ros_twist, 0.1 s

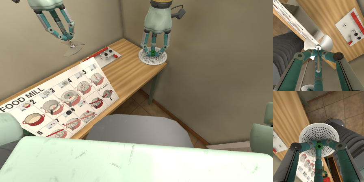R 459 -45 347, -1 0 -100, -100 -1 1, 16, tips 0 -14 146, 14 9 146, -15 9 146. L 475 304 393, -1 1 -100, 80 61 0, 3, tips 0 9 146, 8 -4 146, -8 -5 146. Base. Head 4 57. Camera 102 -1 595, 54 4 -84, 7 -100 0

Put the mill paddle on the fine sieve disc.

right_twist: {linear: {x: -0.024, y: 0.008, z: 0.010}, angular: {x: 0.00, y: 0.00, z: 0.00}}
right_gripper: {position: 0.001}
right_thumb: {thumb_x: 0.000, thumb_y: 0.000, thumb_z: 0.000}
right_index: {index_x: 0.000, index_y: 0.000, index_z: 0.000}
right_middle: {middle_x: 0.000, middle_y: 0.000, middle_z: 0.000}
left_twist: {linear: {x: -0.025, y: 0.009, z: 0.008}, angular: {x: 0.00, y: -0.02, z: 0.00}}
left_gripper: {position: 0.000}
left_thumb: {thumb_x: 0.000, thumb_y: 0.000, thumb_z: 0.000}
left_index: {index_x: 0.000, index_y: 0.000, index_z: 0.000}
left_middle: {middle_x: 0.000, middle_y: 0.000, middle_z: 0.000}
cmd_vel: {linear: {x: -0.037, y: 0.114}, angular: {z: 0.30}}
head: {pan: 0.00, tilt: 0.00}
